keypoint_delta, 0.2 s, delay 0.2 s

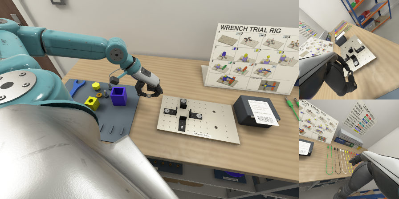R 548 173 21, 0 100 1, 77 0 64, 96, tips 15 -12 123, 21 106 124, 4 106 125. L -2 423 376, -1 100 0, -100 -1 2, 8, tips 18 -30 107, 18 -62 108, 7 -45 65. Base. Head 50 50. Camera 518, 0 76 65, 100 0 0

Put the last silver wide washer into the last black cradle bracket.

R500500499500500501500500501t500500500m500500500 L597501441511501504494500499t500497498i501504498m500500500 B500500500 E499500
